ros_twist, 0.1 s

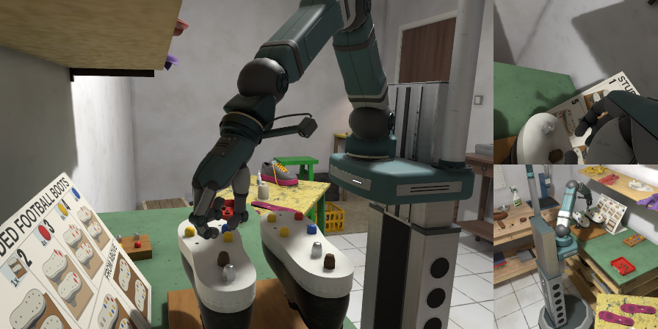R 559 432 223, 0 2 -100, 78 62 1, 12, tips 17 28 107, 18 66 108, 6 43 74. Base. Camera 638 882 409, -24 -95 -19, -97 24 1

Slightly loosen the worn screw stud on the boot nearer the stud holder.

twist: {linear: {x: 0.000, y: 0.000, z: -0.017}, angular: {x: 0.62, y: 0.17, z: -0.73}}
gripper: {position: 0.013}
thumb: {thumb_x: 0.000, thumb_y: 0.000, thumb_z: 0.000}
index: {index_x: 0.000, index_y: 0.000, index_z: 0.000}
middle: {middle_x: 0.000, middle_y: 0.000, middle_z: 0.000}
cmd_vel: {linear: {x: 0.000, y: 0.000}, angular: {z: 0.00}}
